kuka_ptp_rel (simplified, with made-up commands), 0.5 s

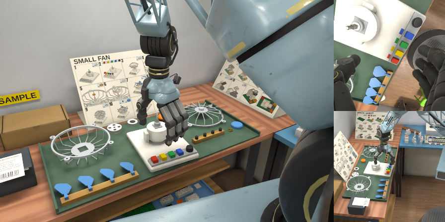R joints -35 42 -41 118 47 37 113, 632 26 134, 0 0 -100, -87 -50 0, 118, tips 0 -74 176, 30 66 178, 0 67 178, -30 67 178. Torso joints 571. Camera -49 235 566, 84 -29 -46, -32 -95 1

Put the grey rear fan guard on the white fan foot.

PTP_REL {A1 -4.45, A2 3.14, A3 3.14, A4 -9.33, A5 -4.44, A6 3.53, A7 -4.87}
GRIP(82.8)
SET_thumb({thumb_x 0.0, thumb_y 13.5, thumb_z 0.2})
SET_index({index_x 0.0, index_y -17.1, index_z -0.1})
SET_middle({middle_x 0.0, middle_y -17.8, middle_z 0.2})
SET_ring({ring_x 0.0, ring_y -17.2, ring_z -0.1})
